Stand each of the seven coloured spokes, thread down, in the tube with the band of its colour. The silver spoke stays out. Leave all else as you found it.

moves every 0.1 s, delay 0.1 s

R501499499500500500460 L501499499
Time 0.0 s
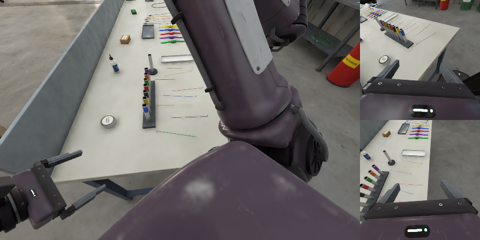C554 R538578385480562576596497528110e496496304 L438599280550556566567523429110e395588166

R500501503501498498460
R499504509502496494460
R498507516504493491500
R497509521505490488460
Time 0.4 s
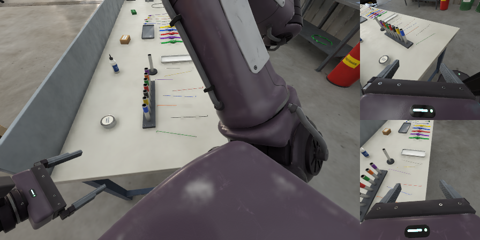C554 R537579388480561576594491532096e495497306 L438599280550556566567523429110e395588166

R497510523506489486460
R497509523506489486460
R497509522506490486460 L501500499
R496509522506490486470
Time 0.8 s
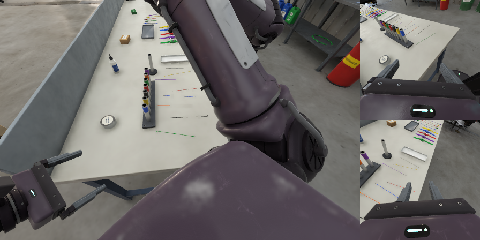C554 R535584398480559578584469545039e494503313 L438599280550556566567523429110e395588166

R496509523506489486500
R496510523506489487500
R497510523506490487500e499515513
R497509522506490486500
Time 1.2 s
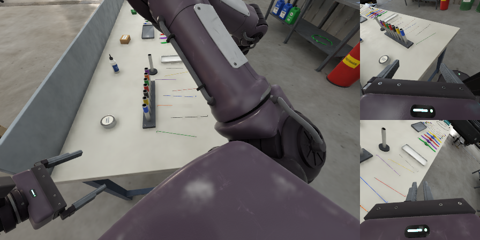C554 R533588409479557580566448554016e492511319 L438599280550556566567523429110e395588166

R496509522506489486500
R496509522506489486500
R496509523506489486500
R496509523506490486500
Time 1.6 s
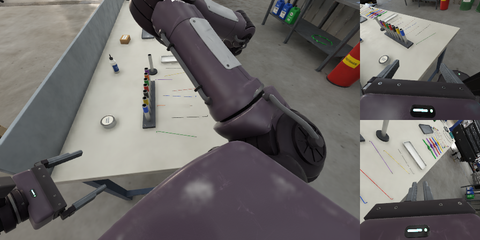C554 R532593420478554581543431558016e492519325 L438599280550556566567523429110e395588166

R496510522506490486500
R496509522506489486500
R496509522506489486500
R496509522506490487500e504518510
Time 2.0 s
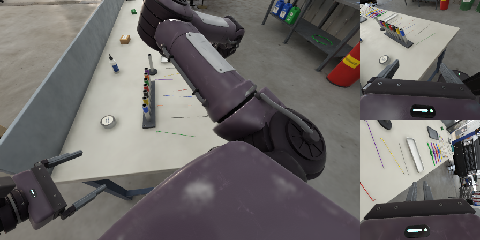C554 R529598431476552582517419557016e492528330 L438599280550556566567523429110e395588166

R496509522506490487500e505518510
R496509522506489486500e505520509
R496509522506489486500
R496509522506490486500
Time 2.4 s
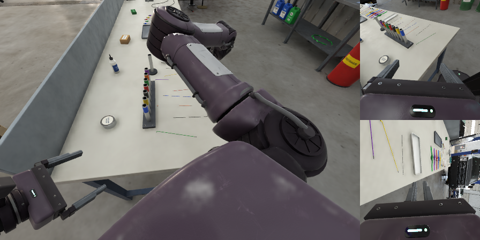C554 R527603441473551582490414550016e494537334 L438599280550556566567523429110e395588166

R496508519505491488500
R497506515504492490500
R499503509503495493500
hold
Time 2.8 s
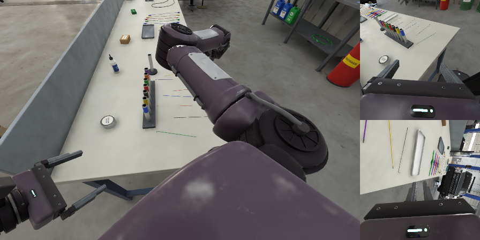C554 R526606449471550581468415541016e497545337 L438599280550556566567523429110e395588165

hold
hold
hold
R500499499
hold
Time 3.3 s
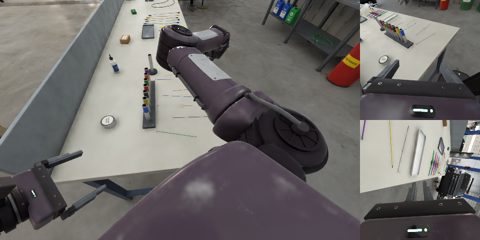C554 R526607450471550582467415541016e497546338 L438599280550556566567523429110e395588166

R500498498
hold
hold
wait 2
R501498499e494518496
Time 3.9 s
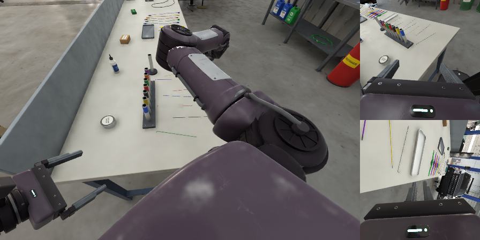C554 R526606450471550582467415541016e497546338 L438599280550556566567523429110e395588166

Re488535494
Re488540492
R500499499e493541491
Re498540491
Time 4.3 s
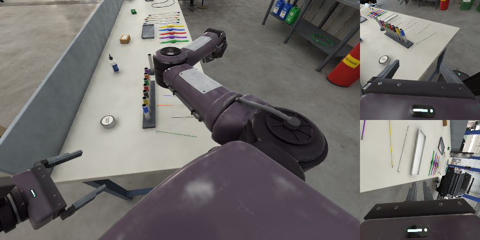C554 R526606450471550582467415541016e494558335 L439599280550556566567523429110e395588166

Re499538490
Re503536490
Re506534491
Re508531491
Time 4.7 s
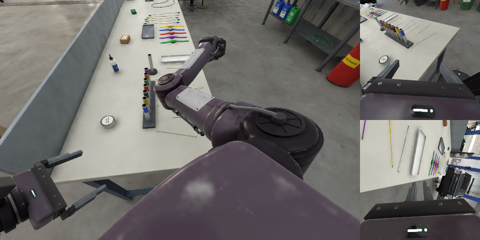C554 R526606450471551581467415541016e493575331 L439599280550556566567523429110e395588166

Re510529491
Re513527492
Re515526493
Re516524494
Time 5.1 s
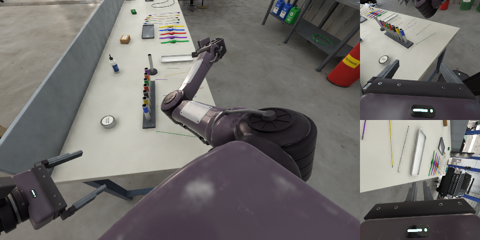C554 R526606450472551581467415541016e498589327 L439599280550556566567523429110e395588166

Re518522495
Re520519495
Re523518496
Re525517497
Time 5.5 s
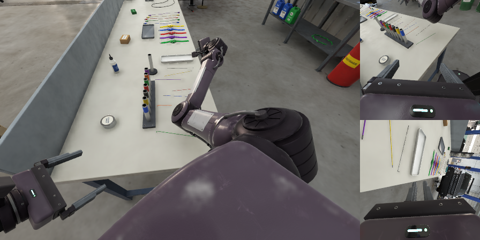C554 R526606450472550582467415541016e506599324 L438599280550556566567523429110e395588166

Re526515498
Re528512499
Re531510499
Re526507500
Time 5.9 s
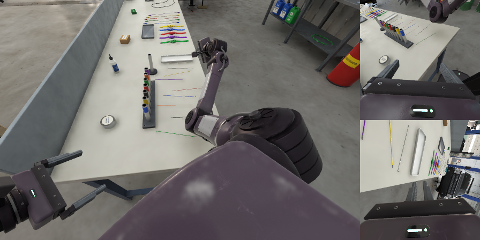C554 R526606450472550582467415541016e518606323 L438599280550556566567523429110e395588166

hold
hold
hold
R499499496502496498500
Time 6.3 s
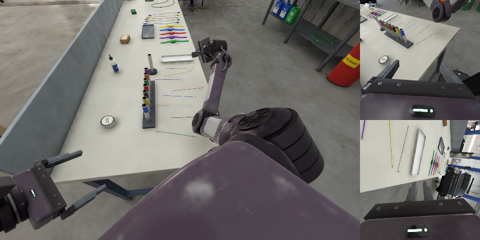C554 R526606450471550582467415541016e524608323 L438599280550556566567523429110e395588166

R500500493504491496500
R500500490505488495500
R499501488506485493500
R499501487506484492500
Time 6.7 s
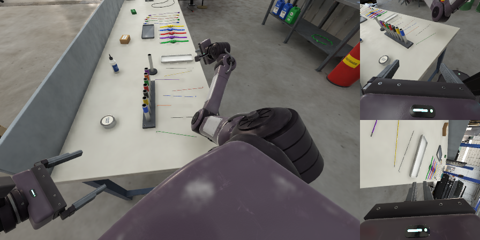C554 R525607447463547580456415530016e523607323 L438599280550556566567523429110e395588166

R500501487506484493500
R499502487506484493500
R499502486506484493500
R499501485506484493500
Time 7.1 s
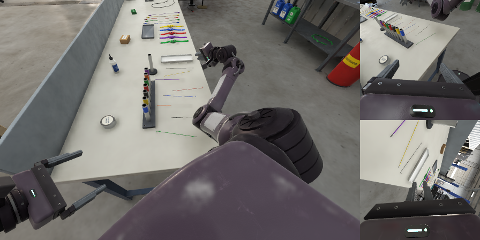C554 R525608442450545574442419510016e525605326 L438599280550556566567523429110e395588166

R499502485506484492500
R499503485507484492500
R500502485507484493500e525495506
R500501486506484493500e549501498
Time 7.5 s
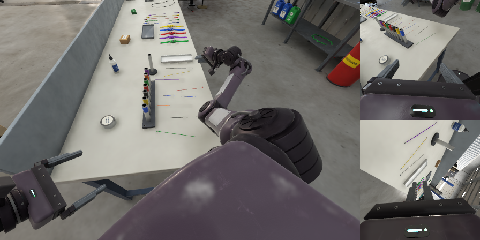C554 R524610436438545565433427486016e530602329 L438599280550556566567523429110e395588166

R500502485506484492500e563501493
R499505483506483492500e557495492
R498505483506483493500e546489495
R497505483506484493500e537486498
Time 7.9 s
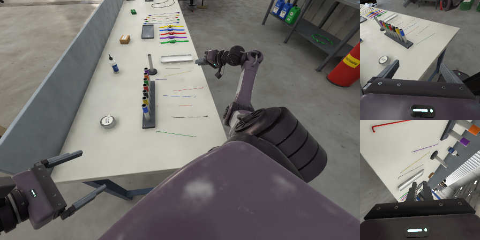C554 R524611429429548552431438462016e552602327 L438599280550556566567523429110e395588166

R498505484506484493500e531483500
R499505485506484493500e527481502
R499505485506484493500e522480503
R499505485506484493500e518479505
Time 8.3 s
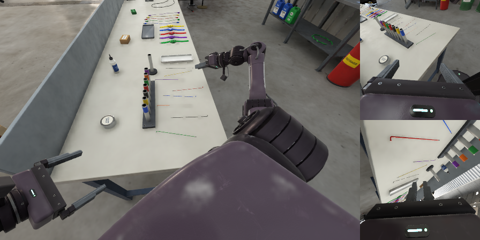C554 R523614423424552538437450441016e567595326 L438599280550556566567523429110e395588166

R499505486507484493500e516477506
R498505486507484492500e514476506
R498505487506484492500e510474507
R498507487506484492500e507475508
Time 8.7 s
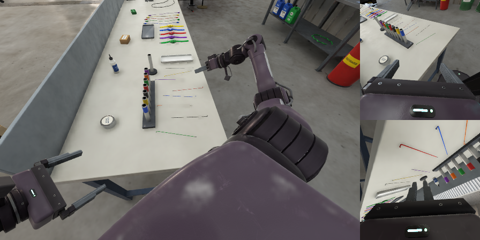C554 R522617417422558524449464422016e575586327 L438599280550556566567523429110e395588166

R499507488507484493500e506475508
R498507488507484493500e503476508
R498507488506485492500e500477509
R498508489506484492500e495477510
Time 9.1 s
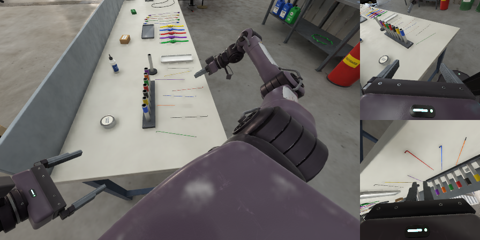C554 R521621413425565512466477409016e578575331 L438599280550556566567523429110e395588166

R499509490506484493500e490483510
R499510491507485493500e488490511
R498512491506484492500e483492511
R498512492506484492500e481493513
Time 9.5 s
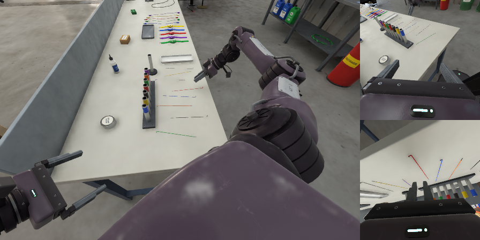C554 R520626410431572501488489401016e575567335 L438599280550556566567523429110e395588166

R498510494506485492500e481494512
R498509495505487493500e482493510
R498507496505490495500e487496508
R499505497503493496500e489496505
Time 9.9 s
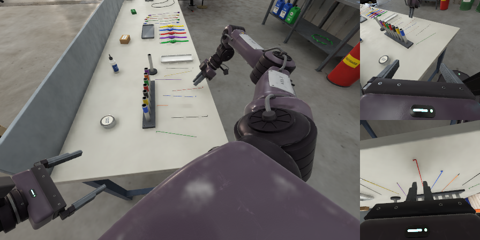C554 R520630408440580493508498400016e568564340 L438599280550556566567523429110e395588166

R500503497502495497500
hold
hold
hold
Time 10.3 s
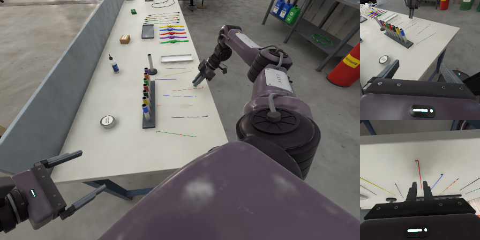C554 R519631408443582492515500401016e566562341 L438599280550556566567523429110e395588166

hold
hold
R499500497
R499500496
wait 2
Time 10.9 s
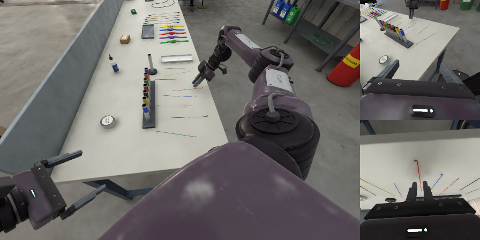C554 R519632408443582492514500401016e566563341 L438599280550556566567523429110e395588166

hold
R500504498
R500510498
R500511498
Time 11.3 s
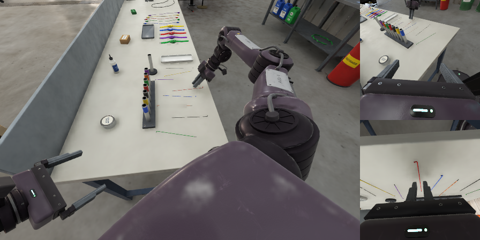C554 R519633408443582492514500401016e566563341 L438599280550556566567523429110e395588166

R500509498e498500501
R499508498
R500505498
R500503497
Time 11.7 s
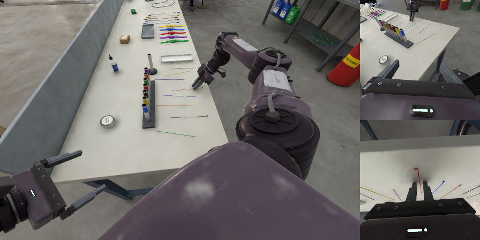C554 R519637408443582492515500401016e566563341 L438598280550556566567523429110e395588166

hold
R500502498
hold
hold
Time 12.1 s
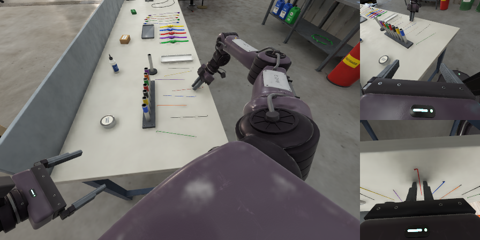C554 R519637408443581492514500401016e566563341 L438599280550556566567523429110e395588166

R500502498500500499484
hold
hold
hold
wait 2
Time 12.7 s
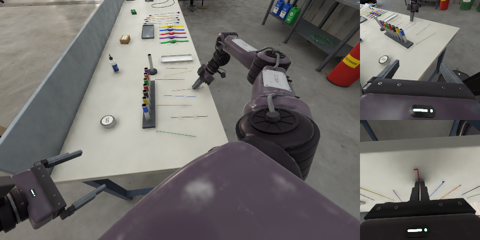C554 R519637408443582492514500401001e565563342 L438599280550556566567523429110e395588166

hold
hold
R499489497503498499500e510493497
R498476496506495499500e518486495
R496469494509491498500
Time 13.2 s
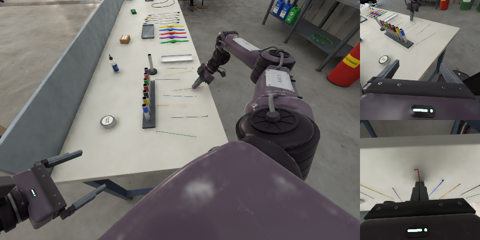C554 R519635407444583493517503401001e567563340 L438599280550556566567522429110e395588166

R495470491511489497500
R494476493511490497500
R495483495509492498500
R497491497
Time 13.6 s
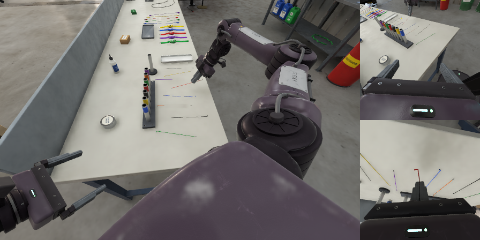C554 R516624405448586498532517407001e575557337 L438599280550556566567523429110e395588166

R499497498501499500500
hold
hold
R498493497504496499500
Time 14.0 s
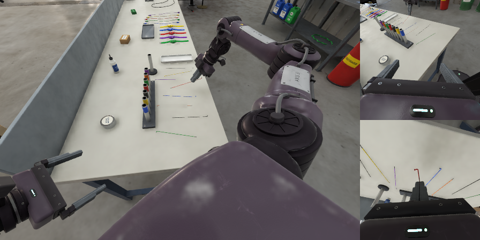C554 R516622405449586498534518408001e577556336 L438599280550556566567523429110e395588166

R495486495507493499500
R492481493510491498500
R490479492512489497500
R488477491513488497500
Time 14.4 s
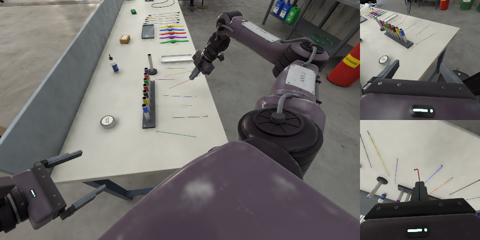C554 R513615403451587504547530417001e580554333 L438599280550556566567523429110e395588166

R486478491513488497500
R486479491513488497500
R485479491513488497500
R484479490512488497500
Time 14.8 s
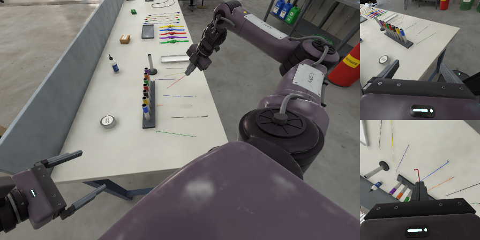C554 R507607400454588512561541432001e582553332 L438599280550556566567523429110e395588166

R484479490512488497500
R483480490513487497500
R483481490513487497500
R482481490513488497500
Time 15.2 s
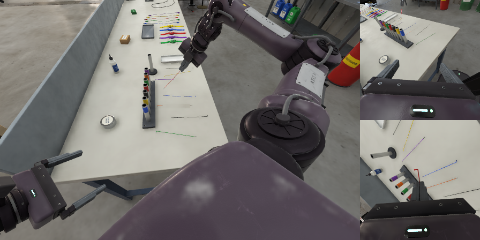C554 R500599396455587520574549454001e583552332 L438599280550556566567523429110e395588166

R481482490513488497500
R481483490513488497500
R481483490513488497500
R481484490513488497500
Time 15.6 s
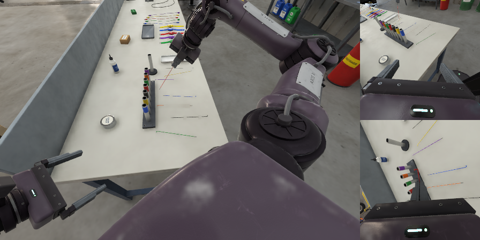C554 R492591392455584529583552479001e582552332 L438599280550556566567523429110e395588166

R482485490513488497500
R482485491512488497500
R481486491512488497500
R481487491513488497500
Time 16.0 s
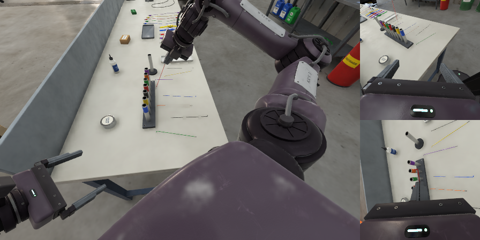C554 R483584389453580537587549505001e579552334 L438599280550556566567523429110e395588166

R482488491513488497500
R482488491513488497500
R483489492513488497500
R483490492513488497500
